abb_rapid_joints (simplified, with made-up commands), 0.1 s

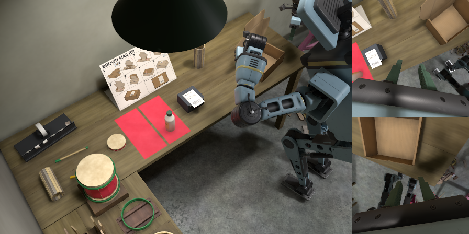R joints 120 39 -68 120 101 -100 60, 422 -125 193, -8 16 -98, 38 -91 -18, 40. L joints 134 69 -68 129 98 -93 12, 447 279 271, 33 -15 -93, -74 -66 -15, 40. Torso joints 259. Base. Camera -199 1354 1531, 42 -41 -81, -73 -69 -3
T_ROB_R: MoveAbsJ [119.5,39.3,-67.7,120.5,100.8,-99.7,59.5], v10, fine, tool0;
T_ROB_R: g_MoveTo 39.7;
T_ROB_L: MoveAbsJ [133.9,69.5,-68.5,129.0,98.1,-93.2,11.7], v10, fine, tool0;
T_ROB_L: g_MoveTo 40.4;
Set_torso [259.3];
Set_base [0.0,0.0,0.0];

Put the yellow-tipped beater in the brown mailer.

T_ROB_R: MoveAbsJ [119.6,39.1,-67.7,120.5,100.8,-99.7,59.6], v10, fine, tool0;
T_ROB_L: MoveAbsJ [133.8,69.6,-68.5,129.0,98.0,-93.2,11.6], v10, fine, tool0;
Set_base [0.0,2.1,0.2];
